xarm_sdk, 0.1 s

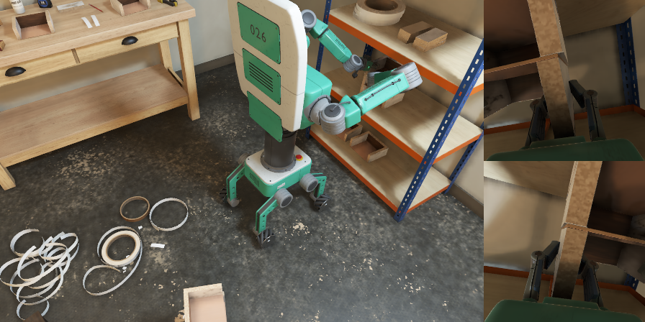R 723 -121 703, 95 -4 -32, 4 100 0, 19. L 731 46 709, 94 -4 -34, 5 100 0, 19. Base. Camera -943 -1033 1832, 39 57 -72, 82 -57 -1
right.set_servo_cartesian([722.7, -121.5, 703.0, -179.3, 71.2, 178.1])
right.set_gripper_position(138)
left.set_servo_cartesian([731.1, 46.3, 709.3, -179.8, 70.4, 177.6])
left.set_gripper_position(139)
base.move(0.0, 0.0, 0.0)

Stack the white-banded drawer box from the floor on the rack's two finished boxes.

right.set_servo_cartesian([722.7, -121.0, 702.3, -179.4, 71.1, 178.0])
right.set_gripper_position(368)
left.set_servo_cartesian([730.9, 46.3, 708.9, -179.6, 71.3, 177.8])
left.set_gripper_position(368)
